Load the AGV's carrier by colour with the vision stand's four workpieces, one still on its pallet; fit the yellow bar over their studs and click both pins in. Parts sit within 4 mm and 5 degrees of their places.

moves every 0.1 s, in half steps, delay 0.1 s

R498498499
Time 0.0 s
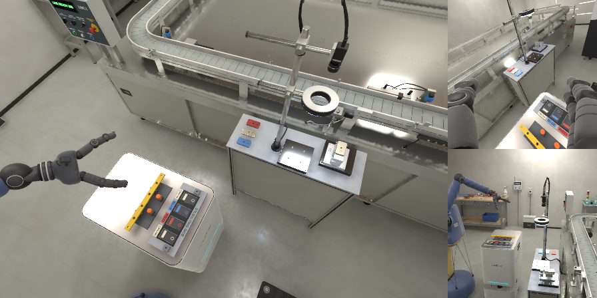C559 R390669345580544541529531410152t500408677i515590678m485590678e374588224

R498494499
R498488499e501494504
R497482497e501484504
R499474496e501476506
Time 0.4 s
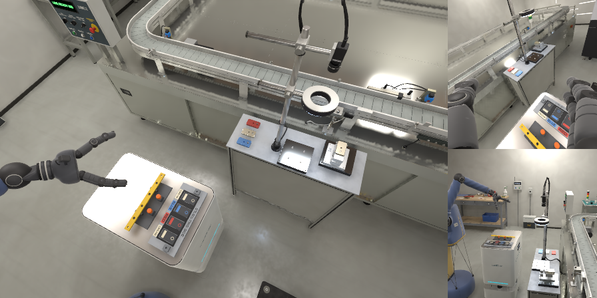C559 R390667345580544541529531410152t500408677i515590678m485590678e374588224

R498466499e501470506
R498458499e501464506
R498454499e501460504
R498448499e502458501
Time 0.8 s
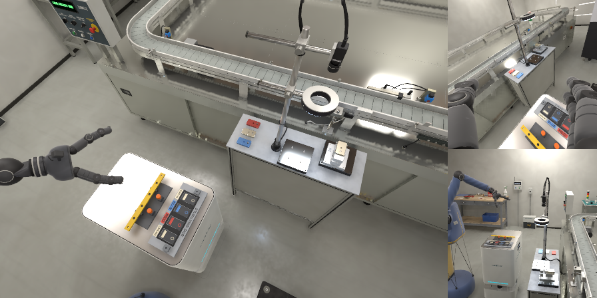C559 R390659345580544541529531410152t500408677i515590678m485590678e374580223

R497446497e502460501
R499454496e500462502
R500458498e501462504
R498458499e501462506
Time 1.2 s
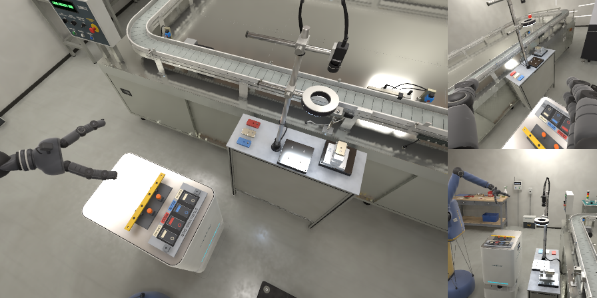C559 R390649345580544541529531410152t500408677i515590678m485590678e374571223

R498458499e501462506
R498460499e499462506
R498458499e499462506
R498454499e501460504
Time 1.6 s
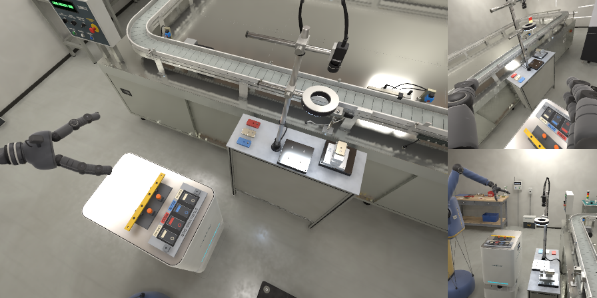C559 R390640345580544541529531410152t500408677i515590678m485590678e374562223

R497456497e501462504
R497460497e501464506
R498462499e501464506
R498456499e501462504
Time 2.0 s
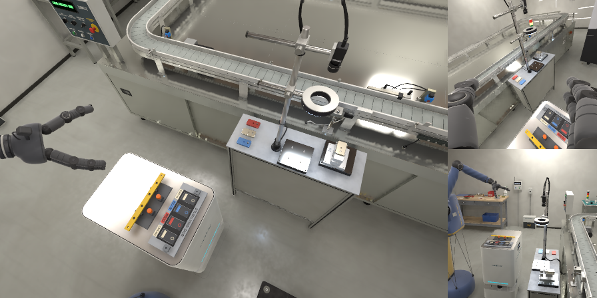C559 R390631345580544541529531410152t500408677i515590678m485590678e374553223

R497456497e501462504
R497460497e501462506
R498458499e501462506
R498458499e501462506
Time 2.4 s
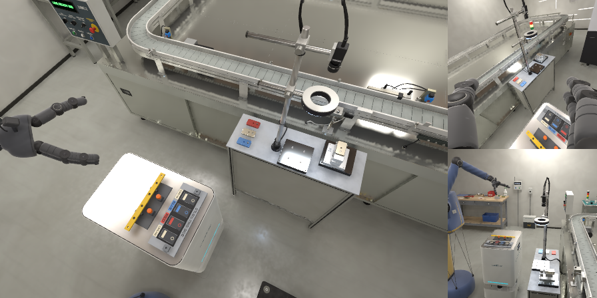C559 R390622345580544541529531410152t500408677i515590678m485590678e374544223

R498458499e501462504
R498458499e501462504
R497456497e501462504
R497458497e501462506
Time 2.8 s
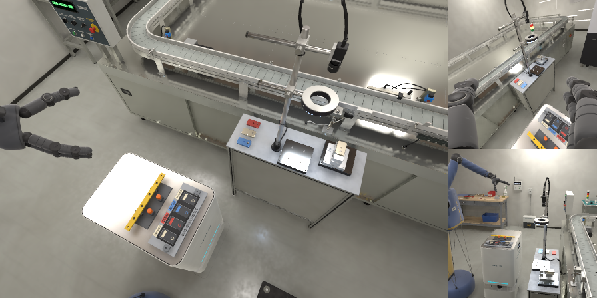C559 R390613345580544541529531410152t500408677i515590678m485590678e374535223

R498456499e501462506
R498458499e501462506
R497458497e501462504
R497458497e501462504
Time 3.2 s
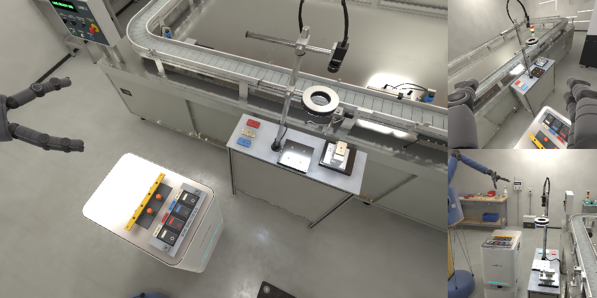C559 R390604345580544541529531410152t500408677i515590678m485590678e374526223

R498456499e501462506
R498458499e501462506
R498464499e502464508
R497470497e500466510
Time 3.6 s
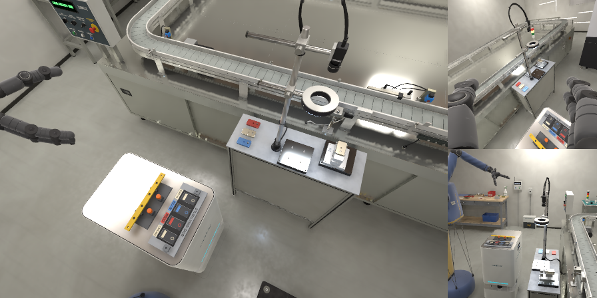C559 R390595345580544541529531410152t500408677i515590678m485590678e374517223

R497478497e500476508
R498486499e501488506
R498492499
hold
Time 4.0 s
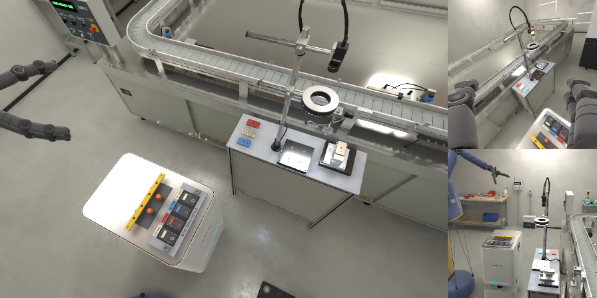C559 R390592345580544541529531410152t500408677i515590678m485590678e374511224

hold
hold
B501498502
B505491510
B511479524
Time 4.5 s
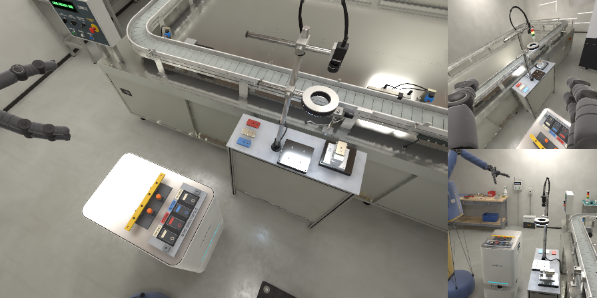C559 R390591345580544541529531410152t500408677i515590678m485590678e374511224

B517468537
B523459547
B526453553
B527452554
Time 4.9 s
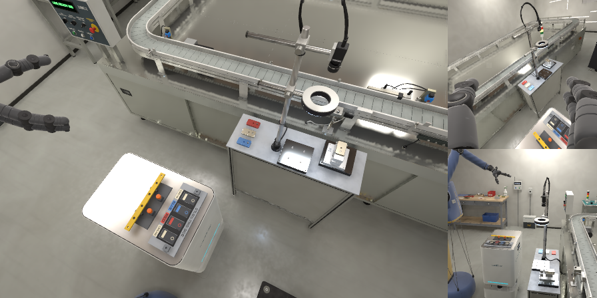C559 R386591352575544549539531413152t500408677i515590678m485590678e384511230

B525455551
B521461545
B516470534
B509483519
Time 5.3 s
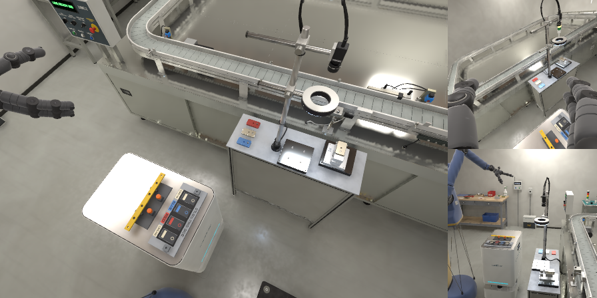C559 R380592361566544560551531420152t500408677i515590678m485590678e395511240

hold
hold
hold
hold
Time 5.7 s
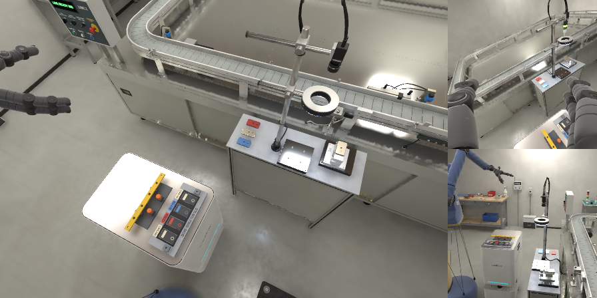C559 R377591362565544563554531422152t500408677i515590678m485590678e397511242

hold
hold
hold
hold
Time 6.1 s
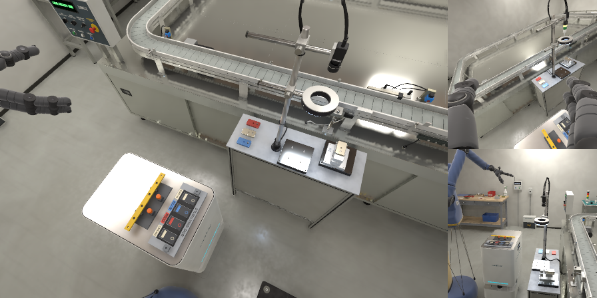C559 R378592363564544562554531422152t500408677i515590678m485590678e398511242

hold
R524514496513508511500t500507500i500493500m500493500e504494491
R557534496525516525500t500512500i500488500m500488500e527490491
R587550495536522537500t500511500i500489500m500489500e569490512
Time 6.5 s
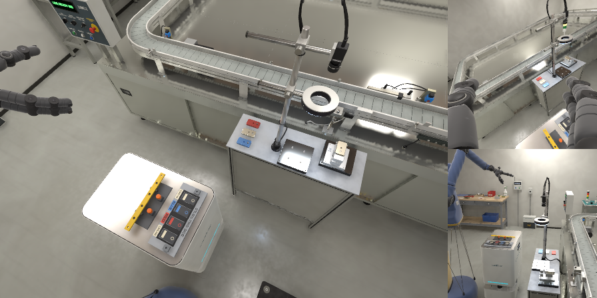C559 R380593363565544563551536422152t500410677i515588679m485588679e398510241

R606560495544526545500t500509499i500490499m500490499e598496530
R614564495544528547500t500507499i500489499m500489499e606500536
R612564493545528549500t500506500i500489500m500489500e605506534
R607564490545530549500t500506500i500488500m500488500e605510534
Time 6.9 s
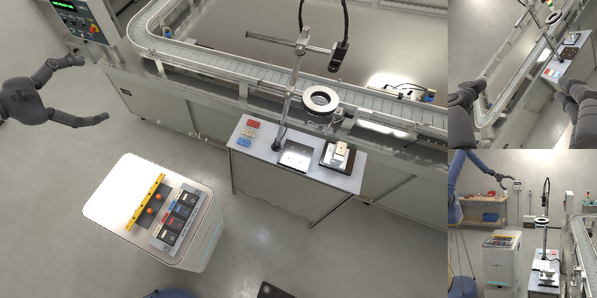C559 R402606363562544564519571432125t500424677i515572678m485572678e416509245

R604562489545530549500t500507500i500488500m500488500e603516535
R603562491545530549500t500508500i500488500m500488500e603520533
R608564494545530549500t500508500i500488500m500488500e605526532
R608564494543530549500t500509500i500488500m500488500e606530530
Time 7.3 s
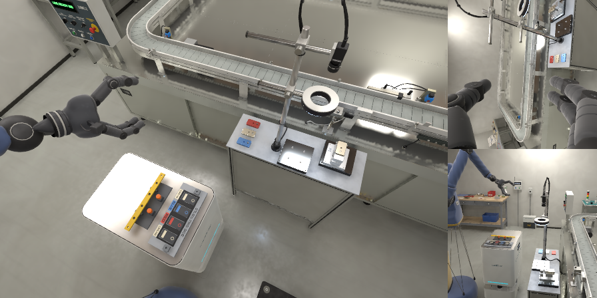C559 R427620362560545566475589462102t500432677i515557678m485557678e439511252

R605562493543530549500t500509500i500488500m500488500e607532525
R589552493537526542500t500510500i500495500m500495500e595532518
R575546494530522538500t500510500i500495500m500495500e584532515
R570542493529520536500t500510500i500496500m500496500e601544519
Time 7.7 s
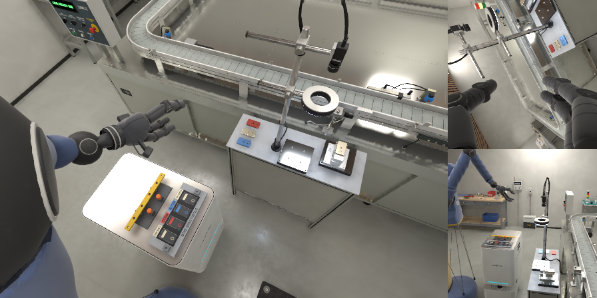C559 R450635362557546568439579499078t500444677i515545678m485545678e461518257

R583548494534524539500t500511500
R602560496539528548500t500506499i500494499m500494499
R610564494541530552500t500502500i500499500m500499500
R609562492541530552500t500506500i500496500m500496500e630570485
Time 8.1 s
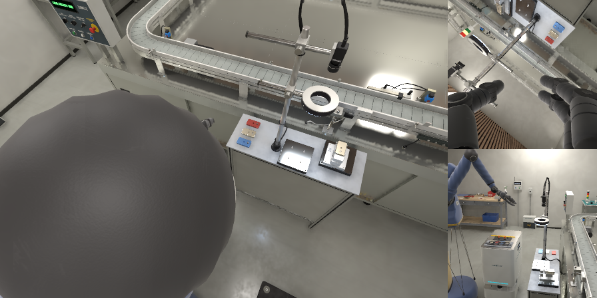C559 R470646362555546569419551530062t500456676i515540678m485540678e485528259

R595556493536528547500t500502500i500502500m500502500e628576477
R585550494533526543500t500501500e635590469
R581550495533524541500i500502500m500502500e637598461
R581548495533524541500e634604449
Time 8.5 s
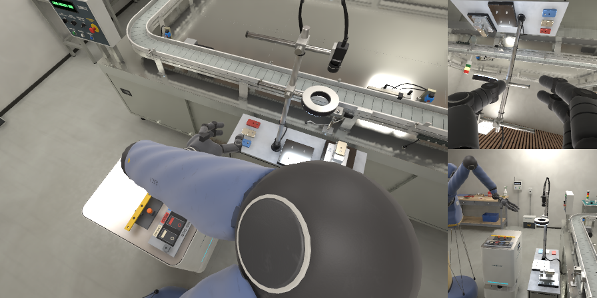C559 R493660361553547570418507557059t500459676i515540678m485540678e513544255

R583548494530522540500
R583548494530522540500
R581546495531524542500
R580544497529522542500
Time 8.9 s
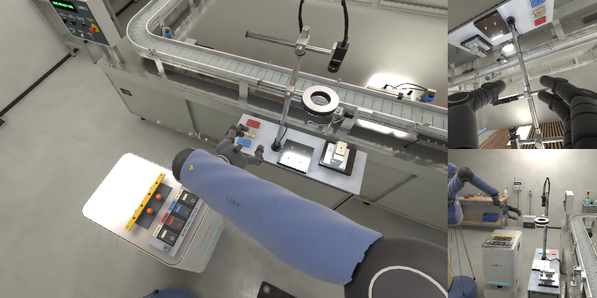C559 R513672361551547572434468568059t500458676i515540678m485540678e539566243

R578546498528522540500
R579546495530522540500e581618400
R583548496531522544500e572620392
R587548495532524546500e562622390
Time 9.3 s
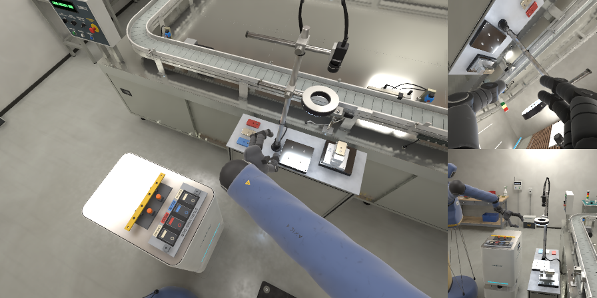C559 R532683361549548572463436567060t500458676i515540678m485540678e558589225

R596554495533526550500e550620393
R600558496536526553500e537610400
R604558497536528555500
R608560496536530555500
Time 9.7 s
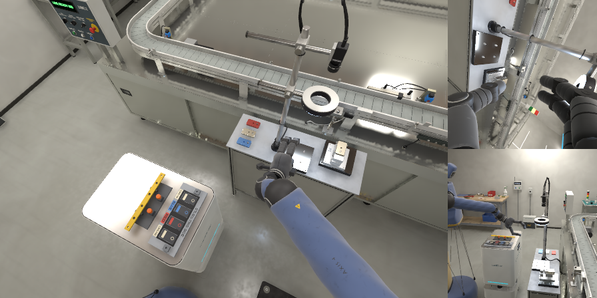C559 R554696361547549573506415553060t500458676i515540678m485540678e568612205

R607556499536528555500e512566448
R605558501536528553500e505540468
R605556507533528552500
R599554517531526550500
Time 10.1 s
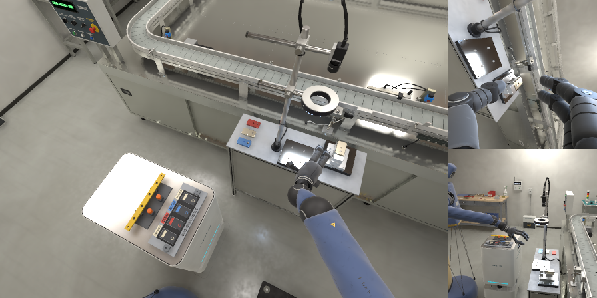C559 R579711361544549575552418523060t500458676i515540678m485540678e571625195

R595550526528524547500
R592550533524522541500e495494563
R574538533518518533500
R543520525511510520500
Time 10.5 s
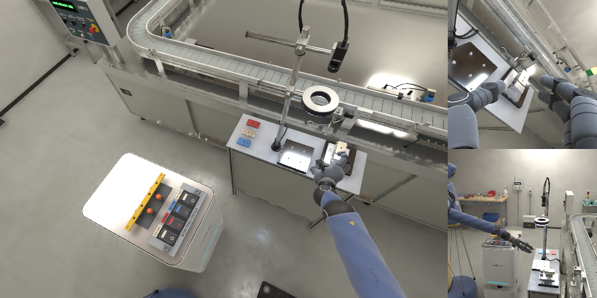C559 R601725366541550576581441495060t500458676i515540678m485540678e571627201

R520508516507504511500
R515502513506504507500
R515504513506504507500
R518506514506504507500
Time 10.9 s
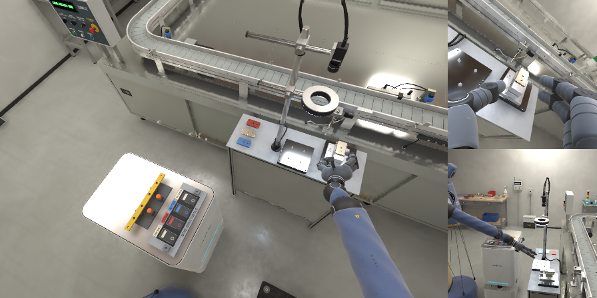C559 R609729370540550577587452486060t500458676i515540678m485540678e570627208

R516510515504504507500e498526525
R518506514504504507500e499538515
R519506510504504507500e500540510
R517504512506504507500
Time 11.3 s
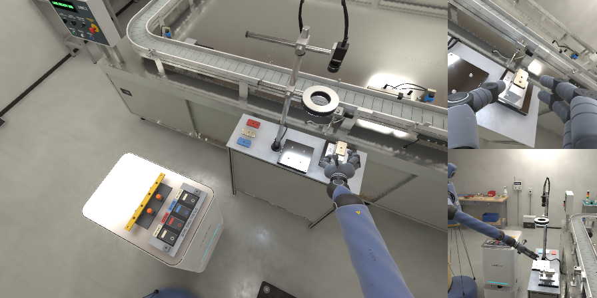C559 R613732374540550577589458482060t500458676i515540678m485540678e570632211

R518504514506504507500
R517504519504504507500e496548515
R518508516503504505500e495552514
R520508516504504507500e494548518
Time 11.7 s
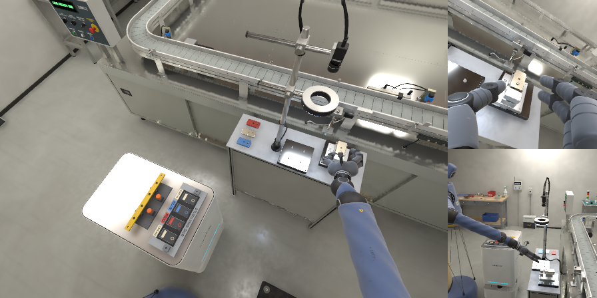C559 R618734378539550578591464478060t500458676i515540678m485540678e569639212

R520508516504504507500e493546522
R524508521506504507500e491544531
R529510528506506509500e487550540
R529514534507506511500e483556547
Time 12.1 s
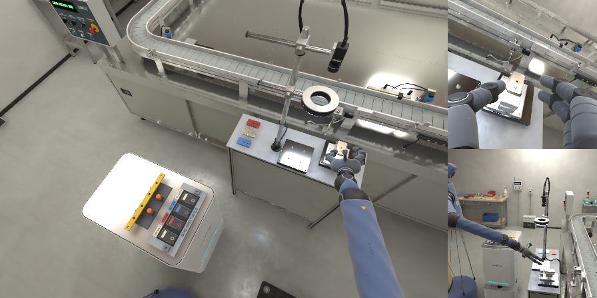C559 R623738382538550578592470474060t500458676i515540678m485540678e568648215

R529516536504506509500e480556552
R532516539506506509500e476558561
R532516539506506509500e473554566
R519506520503504505500e480534546
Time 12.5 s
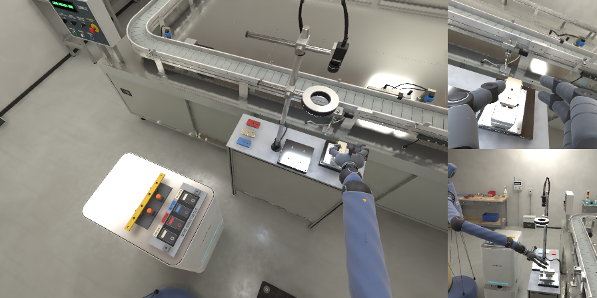C559 R630743391537550578593479469060t500458676i515540678m485540678e564659224

R501496504
hold
hold
hold
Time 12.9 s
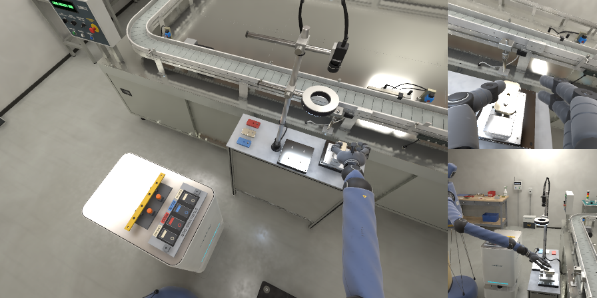C559 R633744394537550578593482467060t500458676i515540678m485540678e563662228

hold
R496494501
R496490499
hold
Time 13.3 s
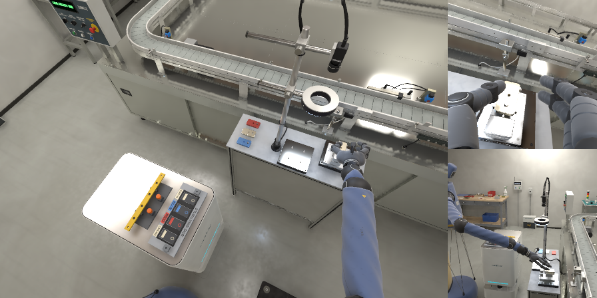C559 R632744394537550578593482467060t500458676i515540678m485540678e563662228

hold
hold
hold
R490510511500502500500
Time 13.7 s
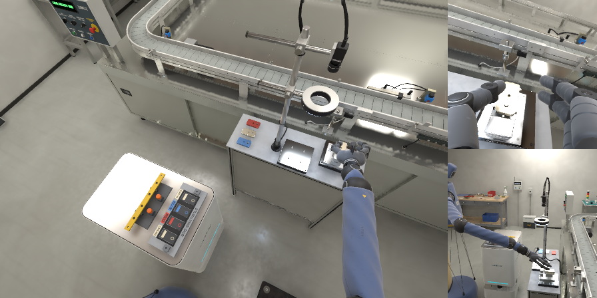C559 R632744394537550578593482467060t500458676i515540678m485540678e563662228

R485524522e479544540
R482530529500502500500e474556543
R485532522e473552540
R487526515502502500500e475544533
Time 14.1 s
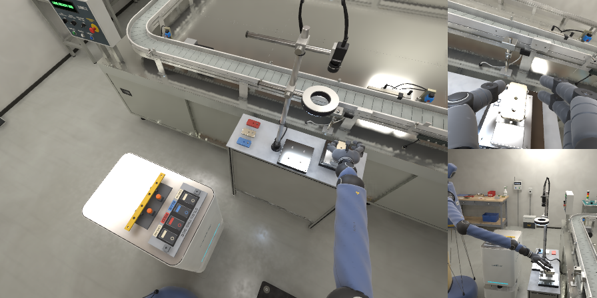C559 R630750399538550578593482467060t500458676i515540678m485540678e560668233

R492522508502502500500e476544528
R496518501e479540524
R496516499e482532521
R496506499
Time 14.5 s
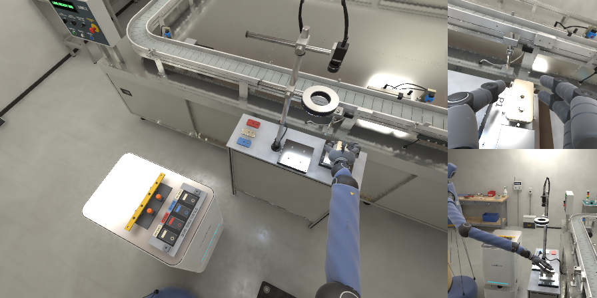C559 R629756401538550578592482466060t500458676i515540678m485540678e557675235

R498498499
hold
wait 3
R499494496
R499494494
